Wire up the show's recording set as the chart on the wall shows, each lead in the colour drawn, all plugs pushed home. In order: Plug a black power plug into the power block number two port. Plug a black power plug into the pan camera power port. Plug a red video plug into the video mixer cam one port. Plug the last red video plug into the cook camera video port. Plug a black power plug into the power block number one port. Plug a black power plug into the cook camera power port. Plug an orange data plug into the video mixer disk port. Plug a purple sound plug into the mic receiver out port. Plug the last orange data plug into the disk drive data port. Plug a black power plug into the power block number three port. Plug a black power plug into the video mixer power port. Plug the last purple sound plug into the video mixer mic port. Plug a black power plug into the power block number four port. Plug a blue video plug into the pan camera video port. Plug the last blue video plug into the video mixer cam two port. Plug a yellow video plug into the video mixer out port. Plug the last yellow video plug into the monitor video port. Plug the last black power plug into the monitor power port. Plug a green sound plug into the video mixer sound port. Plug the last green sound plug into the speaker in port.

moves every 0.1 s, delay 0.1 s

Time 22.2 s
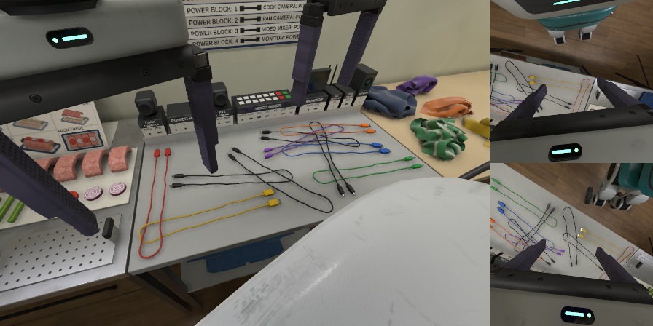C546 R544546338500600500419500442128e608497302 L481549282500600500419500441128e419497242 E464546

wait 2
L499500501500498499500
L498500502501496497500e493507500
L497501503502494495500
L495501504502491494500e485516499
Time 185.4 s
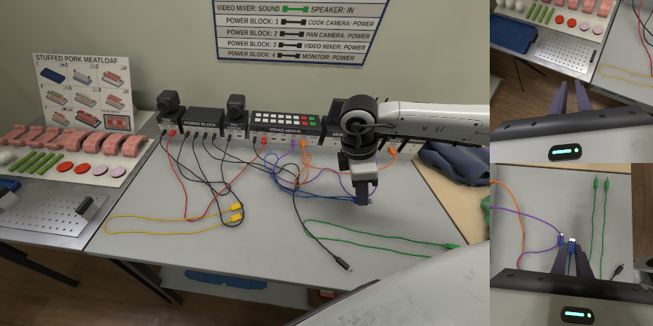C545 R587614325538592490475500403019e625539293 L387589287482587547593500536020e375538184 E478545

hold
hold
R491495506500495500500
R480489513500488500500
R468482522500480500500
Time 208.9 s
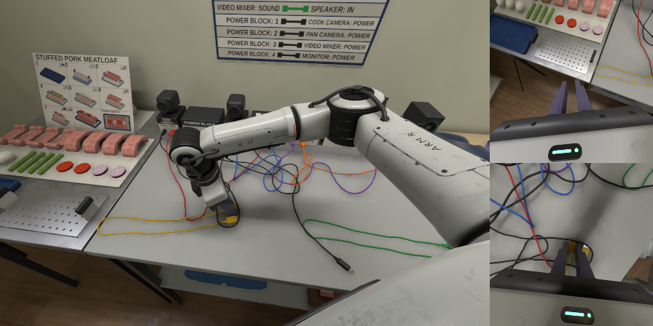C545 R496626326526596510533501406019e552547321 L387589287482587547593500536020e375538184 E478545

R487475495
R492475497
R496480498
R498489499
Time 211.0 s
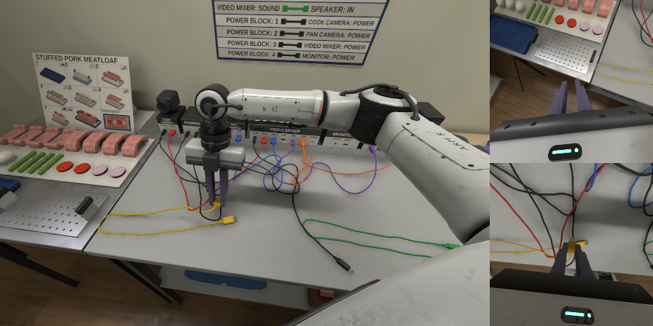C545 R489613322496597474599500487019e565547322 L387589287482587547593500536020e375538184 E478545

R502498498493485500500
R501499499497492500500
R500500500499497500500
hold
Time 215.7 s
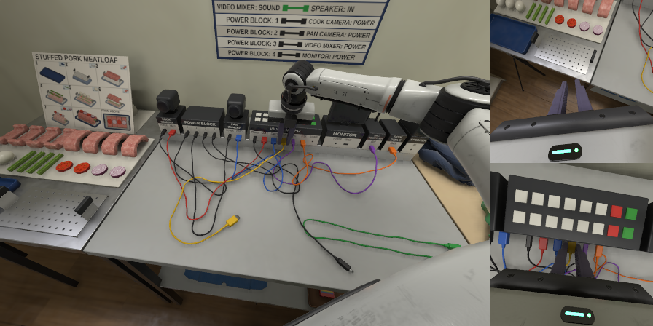C545 R542613387504596527599500486019e594543316 L387589287482587547593500536020e375538184 E478545

hold
hold
R499498498
R499492494
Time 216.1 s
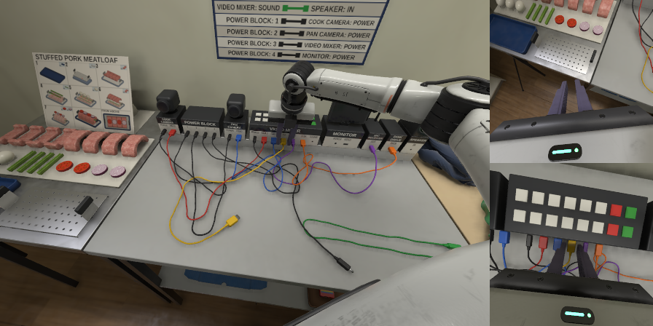C545 R542613386504596527599500486028e594543316 L387589287482587547593500536020e375538184 E478545

R497484488
R496478482e508488497
R491480474500503500503
R483488466501508500500
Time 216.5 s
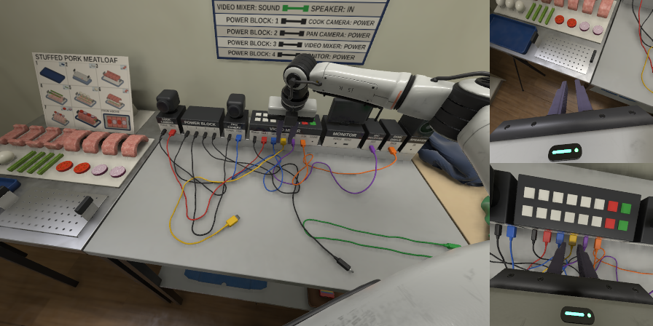C545 R541607381504596528599500486028e597540315 L387589287482587547593500536020e375538184 E478545

R474497461501511499500
R469501457501514499500
R467504454502515499500
R466506453502515499500
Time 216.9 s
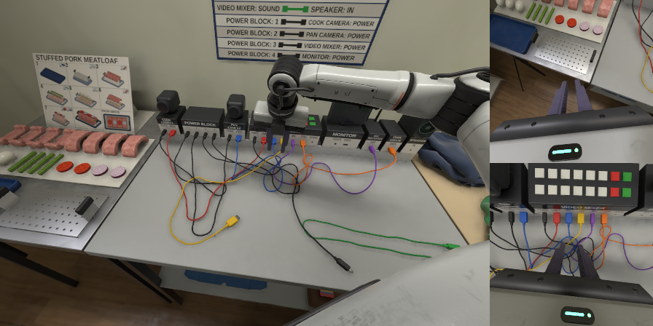C545 R531604365509595529595500470031e594539316 L387589287482587547593500536020e375538184 E478545

R466506454502515499500e463500512
R466505454501516499500e458501510
R466504454501516499500e453505508
R466505453501515499500e450496506
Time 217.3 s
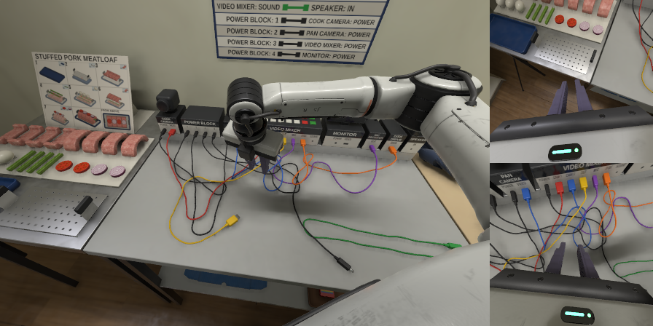C545 R516606345517594530586500449031e579539321 L387588287482587547593500536020e375538184 E478545

R467506453501515498500e446486502 Le499502500
R467504454502515498500e443481497
R469508457501514499500e447486493
R474515462500511500500e455500491
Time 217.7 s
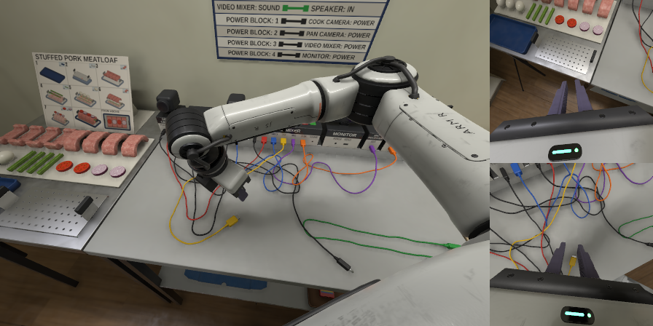C545 R500608324526592528573500431031e555535322 L387589287482587547593500536020e375538184 E478545

R481518472500507500500
R490518483500503500500
R496513492
R498506498
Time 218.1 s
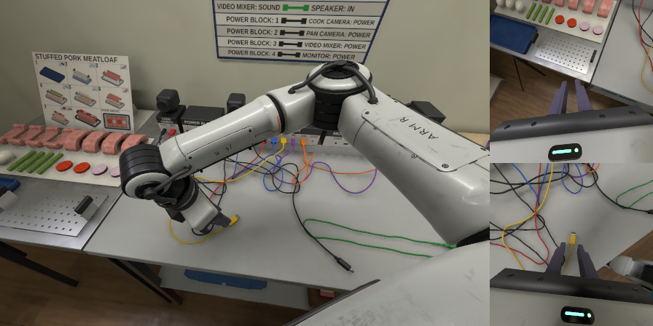C545 R492615312530592525564500423031e541537319 L387588287482587547593500536020e375538184 E478545

R499501500
hold
hold
hold
R504503503
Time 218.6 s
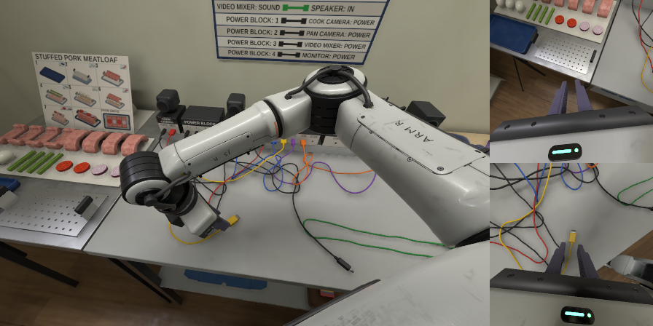C545 R491616311530592525564500423031e540538319 L387588287482587547593500536020e375538184 E478545

R508506506
R511510509500501500500
R513514510
R511515508
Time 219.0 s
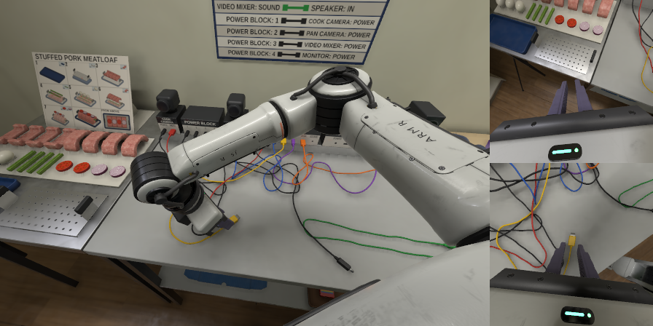C545 R494619313530592525564500423031e543539320 L387588287482587547593500536020e375538184 E478545

R506515504
R502511502
R500507501
R500504500
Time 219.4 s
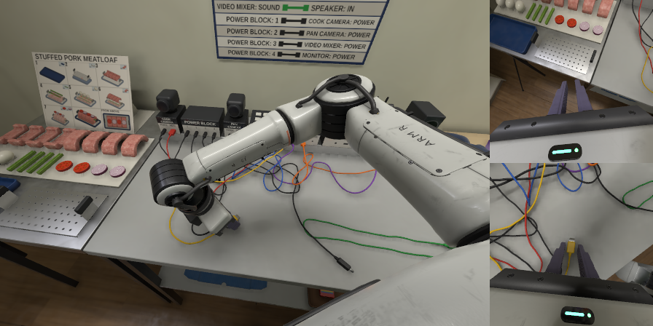C545 R497625316530592525563500423031e546542321 L387588287482587547593500536020e375538184 E478545

hold
hold
R500500500500501500469
hold
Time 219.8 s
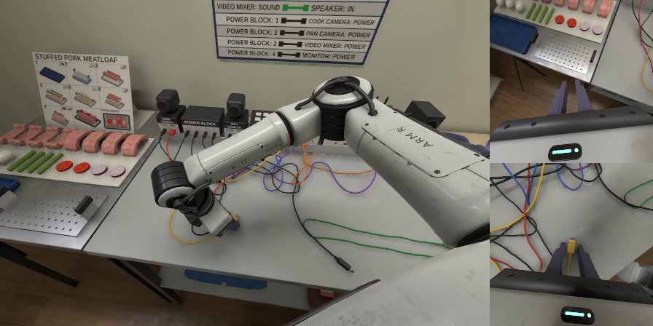C545 R497626316530592525563500423031e546542321 L387588287482587547593500536020e375538184 E478545

R500500500500500500500
hold
hold
hold
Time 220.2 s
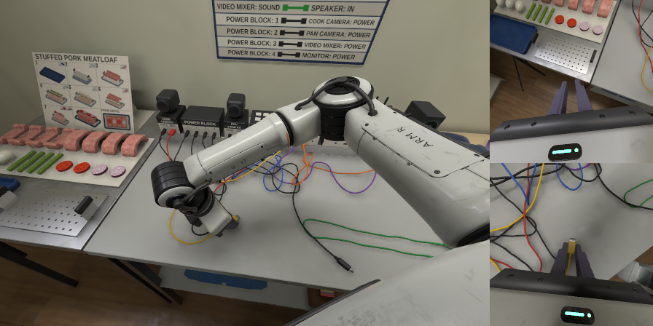C545 R497626316530592525563500422019e546542321 L387588287482587547593500536020e375538184 E478545

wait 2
R498492498
R497483497
R497473497500499500500
R502467499500498500500
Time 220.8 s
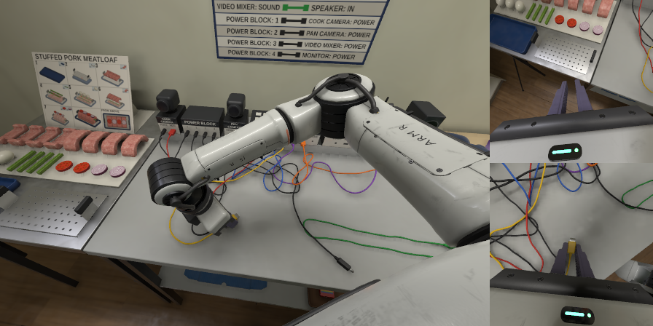C545 R497623315530592525563500422019e546541321 L387588287482587547593500536020e375538184 E478545

R516466508500496499500
R531470517500493499500
R541477522499491500500
R546484525499490500500
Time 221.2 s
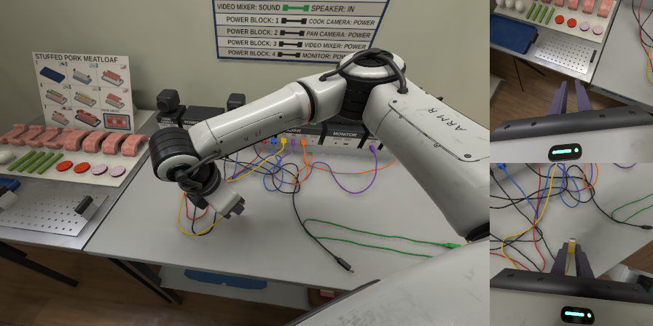C545 R503608318528592527568501427019e555532322 L387588287482587547593500536020e375538184 E478545

R549491528500489499500
R551497529501489499500e562495490
R551500528500490499500e561497485
R551500528500490499500e561502479
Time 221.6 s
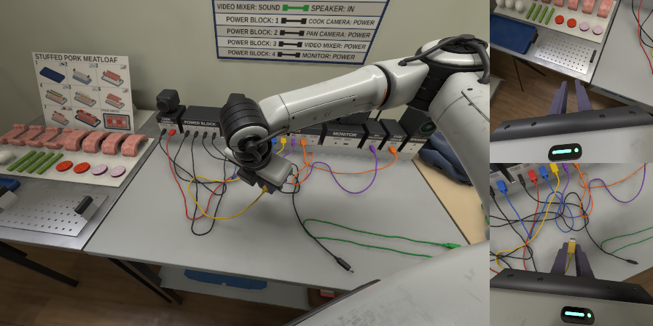C545 R525604330523592531579500439019e582529320 L387589287482587547593500536020e375538184 E478545

R551500528500489500500e561504472
R551500528500489500500e558505467
R551499528501489500500e551508464
R551499528501489499500e544509463
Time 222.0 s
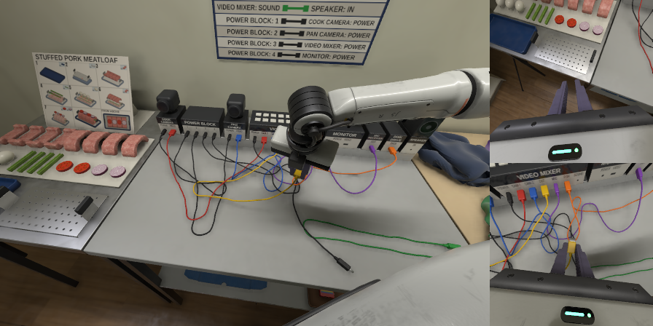C545 R547604342518592534588500453019e609531308 L387589287482587547593500536020e375538184 E478545

R551500528501489499500e537510463
R550500528500490500500e533511463
R551499529500490500500e526509466
R551500528501489499500
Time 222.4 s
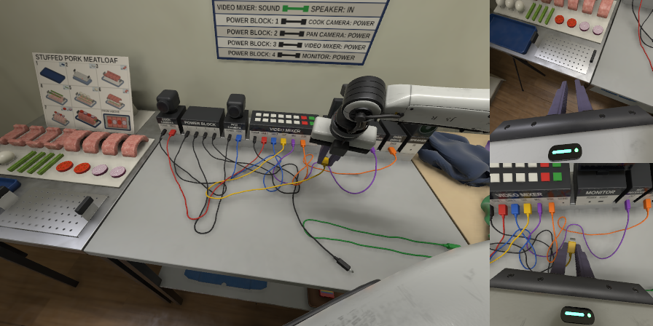C545 R570604354512592536595500468019e626535291 L387589287482587547593500536020e375538184 E478545

R548501527501489499500
R544504526501491500500
R532511524500494500500
R518516521500496499500
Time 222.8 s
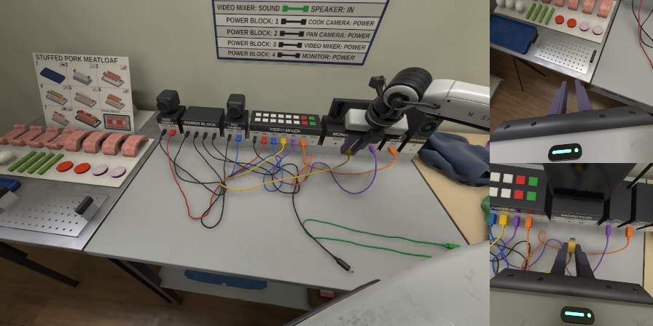C545 R591605366506592538598501482019e633538280 L387589287482587547593500536020e375538184 E478545

R507516516501498499500
R502513510
R500507504
hold
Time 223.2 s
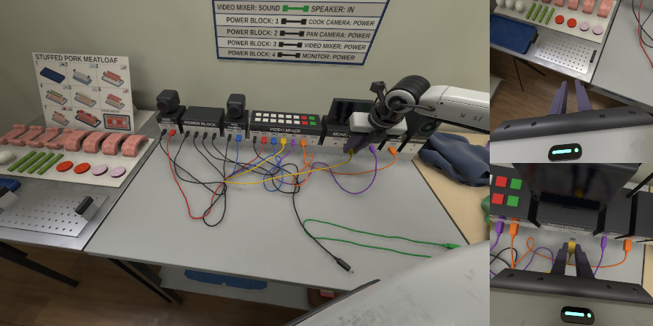C545 R597611373506592539599500486019e631538283 L387589287482587547593500536020e375538184 E478545

hold
hold
hold
R500501506
R501503511
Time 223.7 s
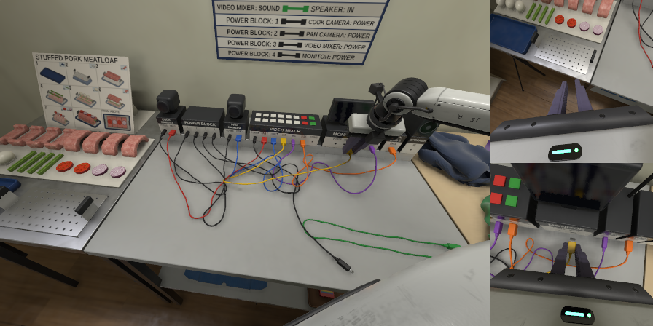C545 R596612373506592539599500486019e631538283 L387589287482587547593500536020e375538184 E478545

R501503511
R501501509
R501499508
R501500510
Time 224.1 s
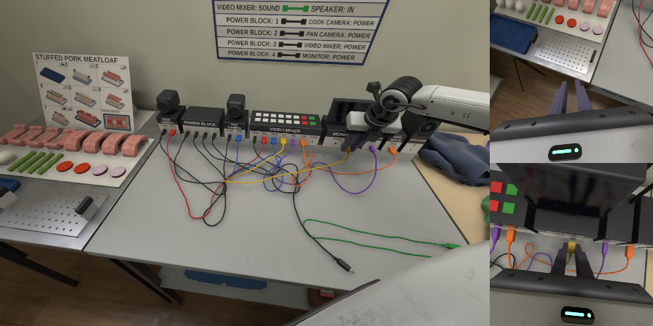C545 R597613377506592538599500486019e629538286 L387589287482587547593500536020e375538184 E478545

R501500512
R502500513
hold
R501500508
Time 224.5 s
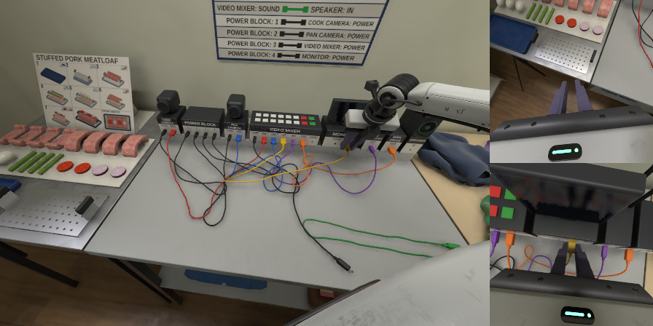C545 R597613379505593537599500486019e628538289 L387589287482586547593500536020e375538185 E478545

R500500504
R499500499
R499500499
R499500499
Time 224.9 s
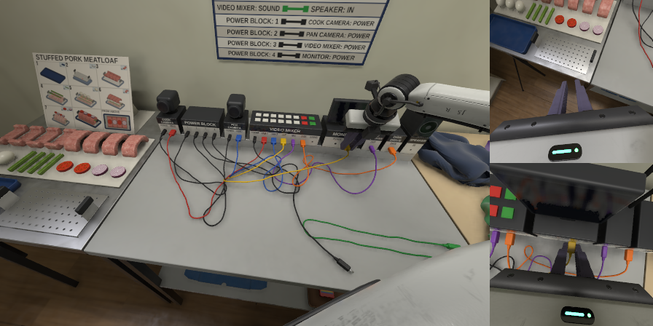C545 R597613379506592538599500486019e629538288 L387589287482587547593500536020e375538184 E478545

hold
hold
R499500499499500500510
R499500499499500500509
hold
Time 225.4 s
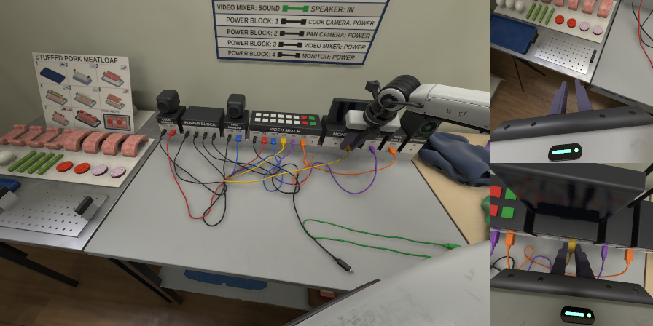C545 R597613379506592539599500485019e628538288 L387589287482587547593500536020e375538184 E478545

hold
hold
hold
R500497497
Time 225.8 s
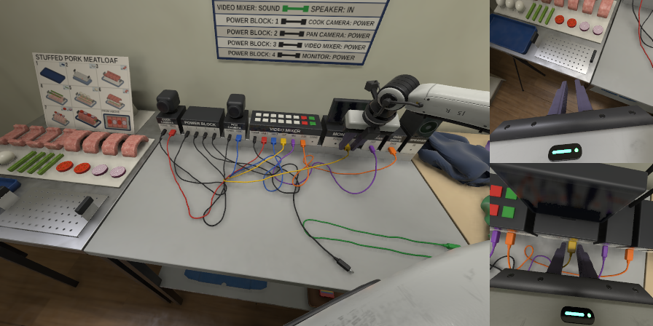C545 R597613379506592538599500486028e628538288 L387589287482587547593500536020e375538184 E478545

R500491493
R498483487501499500500
R494476481
R483473477501495500500
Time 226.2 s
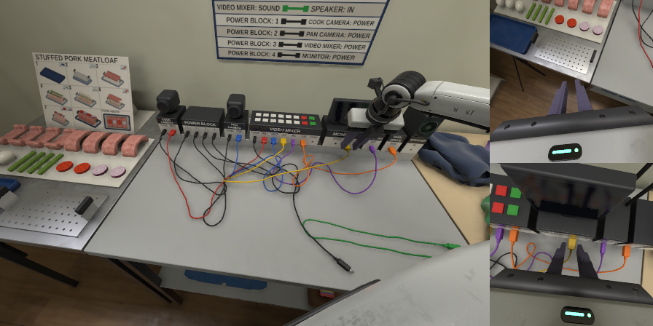C545 R596609375506592539599500486028e630538285 L387589287482587547593500536020e375538184 E478545

R469476475502489500500
R457480474503484500500
R449481473504482500500
R445482473504480501500
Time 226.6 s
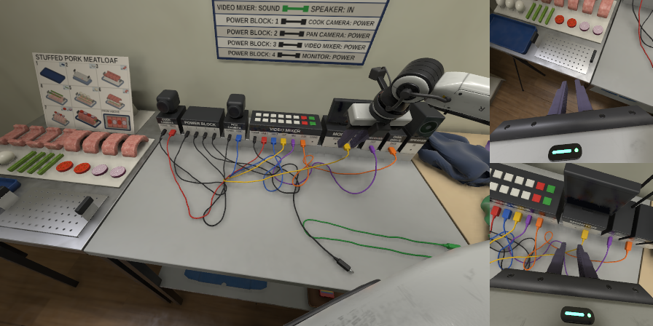C545 R584598365500590543600500501028e633538279 L387589287482587547593500536020e375538184 E478545

R445483473504480501500
R451485476503482501500
R463489481502487501500
R478493489501492501500
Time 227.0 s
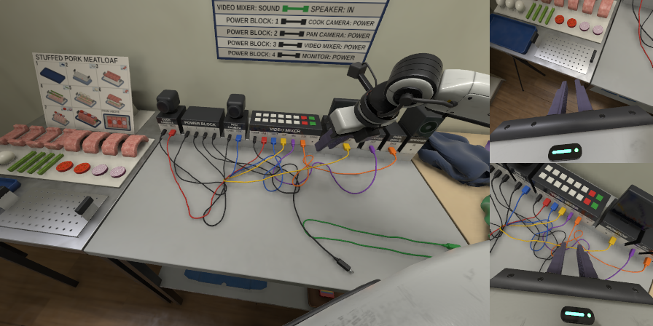C545 R561590354487587547596499529028e633537281 L387589287482587547593500536020e375538184 E478545

R491497496
R498500499500499501500
hold
hold
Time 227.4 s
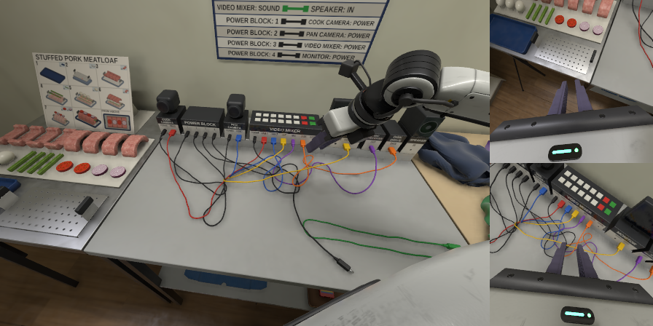C545 R555589351483587547593500536028e632537282 L387589287482587547593500536020e375538184 E478545

hold
B500500499
B500500494
B500500485
B500500473
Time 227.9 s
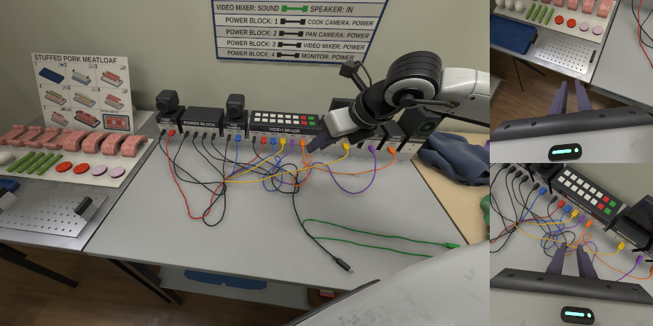C545 R555589351482587547593500536028e632537282 L387589287482587547593500536020e375538184 E478545

R501500500 L501500501 B500500462
B500500452
L501500501 B500500444
R501500500 B500500437
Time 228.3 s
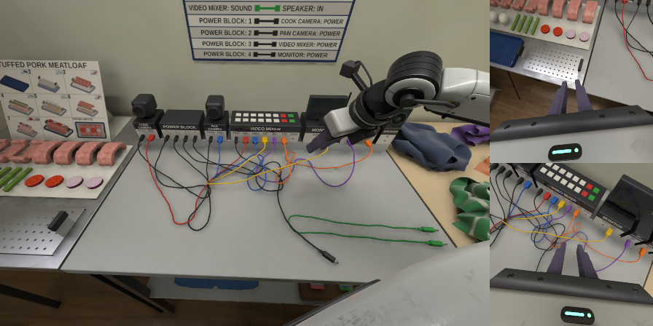C545 R555589351482587547593500536028e632537282 L387589287482587547593500536020e375538184 E478545

B500500431
B500500426
B500500423
B500500423
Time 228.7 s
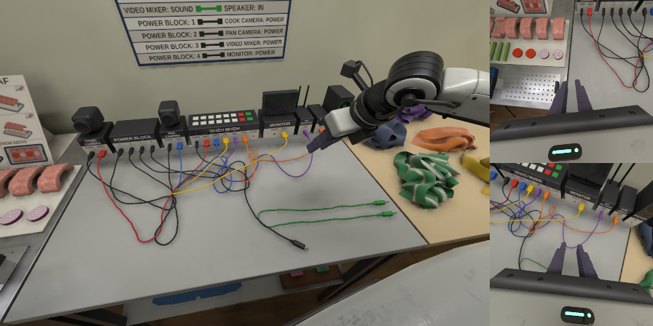C545 R556589351482587547593500536028e632537281 L387589287482587547593500536020e375538185 E478545

B500500424
B500500426
B500500430
B500500435
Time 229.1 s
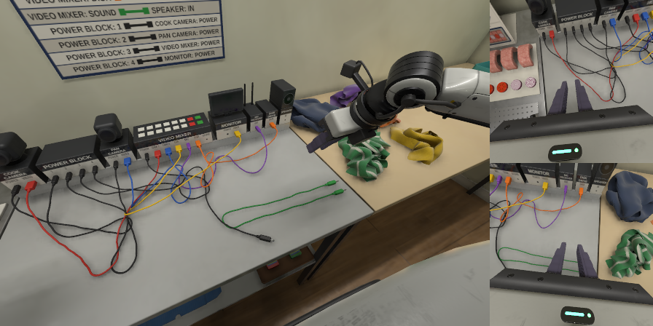C545 R556589351482587547593500536028e632537281 L387589287482587546593500536020e375538185 E478545

B500500442
B500500451
B500500461
R499500500 B500500471
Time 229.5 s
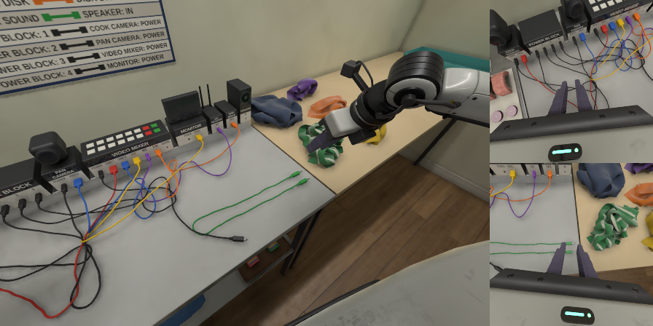C545 R556589351482586547593500536028e632537281 L387589287482587546593500536020e375538185 E478545

L499500499 B500500482
R499500500 B500500493
L499500499
R499500500
